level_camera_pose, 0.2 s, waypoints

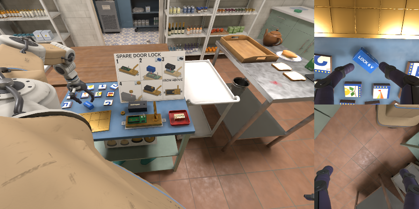R 569 530 6, 0 100 0, -74 0 67, 126, tips 0 -74 146, 0 74 147. L -432 560 533, -1 100 0, -98 -1 -21, 48, tips 0 32 146, 0 -32 147. Base. Head 42 48. Camera 1477, 0 74 67, 100 0 0
R642632252500600500426500567126t500500500i500500500 L392640383499600500402499479048t500500500i500500500 B500500500 E500500

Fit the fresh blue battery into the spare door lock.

L392641383500600500419500441048
